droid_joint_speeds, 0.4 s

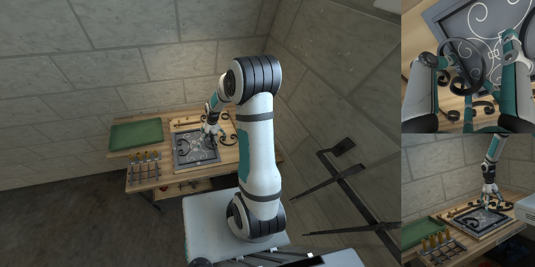R joints -1 33 114 0 33 -11, 541 12 87, 0 0 -100, 98 22 0, 78, tips 0 -50 146, 94 -31 143, 22 31 146, -30 43 146, -89 -29 145. Torso joints 777. Base. Camera 16 174 854, 59 -11 -80, -18 -98 0

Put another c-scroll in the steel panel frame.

[-0.20, -0.13, 0.24, -0.01, -0.12, 1.64, 0.60, 0.000, 0.000, 0.000, 0.000, 0.000, 0.000, 0.000, 0.000, 0.000, 0.000, 0.000, 0.000, 0.000, 0.000, 0.000, 0.000, 0.000, 0.000, 0.000]
